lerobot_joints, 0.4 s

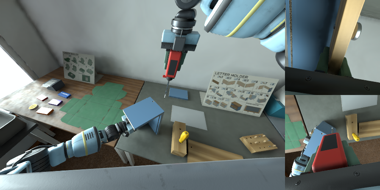R joints 125 29 -86 87 108 -104 77, 477 -145 1232, 1 0 -100, -29 -96 -1, 42. L joints 50 30 -79 86 -140 -19 5, 475 -20 879, 49 -87 0, 87 49 -1, 16. Torso joints 495. Base. Head -3 45. Camera 126 -4 1422, 71 -4 -70, -5 -100 0
{"right_j1.pos": 124.9, "right_j2.pos": 29.2, "right_j3.pos": -86.4, "right_j4.pos": 86.8, "right_j5.pos": 108.4, "right_j6.pos": -104.5, "right_j7.pos": 77.5, "right_grip.pos": 38, "left_j1.pos": 49.9, "left_j2.pos": 30.2, "left_j3.pos": -78.8, "left_j4.pos": 86.2, "left_j5.pos": -139.8, "left_j6.pos": -19.2, "left_j7.pos": 4.8, "left_grip.pos": 14, "t1.pos": 494.6, "forward.pos": 0.0, "left.pos": 0.0, "turn_left.pos": 0.0, "pan.pos": -3.0, "tilt.pos": 44.6}

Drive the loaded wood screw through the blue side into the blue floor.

{"right_j1.pos": 125.1, "right_j2.pos": 29.2, "right_j3.pos": -86.3, "right_j4.pos": 86.7, "right_j5.pos": 108.5, "right_j6.pos": -104.6, "right_j7.pos": 77.4, "right_grip.pos": 29, "left_j1.pos": 50.0, "left_j2.pos": 29.8, "left_j3.pos": -79.3, "left_j4.pos": 85.1, "left_j5.pos": -139.7, "left_j6.pos": -20.0, "left_j7.pos": 5.2, "left_grip.pos": 0, "t1.pos": 494.4, "forward.pos": -0.2, "left.pos": -0.1, "turn_left.pos": 0.0, "pan.pos": -3.0, "tilt.pos": 44.6}
